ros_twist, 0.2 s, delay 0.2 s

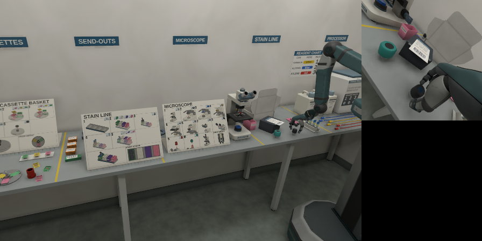R 285 -329 45, 0 0 -100, 54 -84 0, 30, tips 15 16 125, 15 78 126, 6 43 75. Base. Camera 1105 1143 796, 0 -90 -43, -100 -1 3

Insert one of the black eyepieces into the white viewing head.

twist: {linear: {x: 0.000, y: 0.000, z: 0.000}, angular: {x: 0.00, y: 0.00, z: 0.00}}
gripper: {position: 0.025}
thumb: {thumb_x: 0.000, thumb_y: 0.020, thumb_z: 0.000}
index: {index_x: 0.000, index_y: -0.021, index_z: 0.000}
middle: {middle_x: 0.000, middle_y: 0.000, middle_z: 0.000}
cmd_vel: {linear: {x: 0.000, y: 0.000}, angular: {z: 0.00}}
